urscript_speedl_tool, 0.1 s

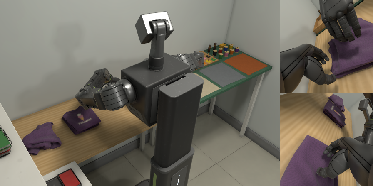R 8 1109 1519, 8 100 6, -90 10 -43, 38, tips 12 14 104, 18 65 105, 3 65 105, -11 65 102, -23 67 92. L -110 1117 1553, 8 100 6, -60 10 -79, 38, tips 13 -14 104, 18 -65 106, 3 -65 106, -10 -65 102, -23 -67 92. Base. Camera 1181, 2 59 81, 100 -3 0

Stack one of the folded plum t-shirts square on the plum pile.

speedl(in_tool([0.068, 0.103, 0.041, 0.15, 0.00, -0.36]), a=5) # right
rq_move(131) # right
set_thumb([0.000, 0.000, 0.000]) # right
set_index([0.000, 0.000, 0.000]) # right
set_middle([0.000, 0.000, 0.000]) # right
set_ring([0.000, 0.000, 0.000]) # right
set_little([0.000, 0.000, 0.000]) # right
speedl(in_tool([0.036, -0.005, 0.041, 0.16, 0.03, 0.33]), a=5) # left
rq_move(132) # left
set_thumb([0.000, 0.000, 0.000]) # left
set_index([0.000, 0.000, 0.000]) # left
set_middle([0.000, 0.000, 0.000]) # left
set_ring([0.000, 0.000, 0.000]) # left
set_little([0.000, 0.000, 0.000]) # left
set_base([0.000, 0.000, 0.00])
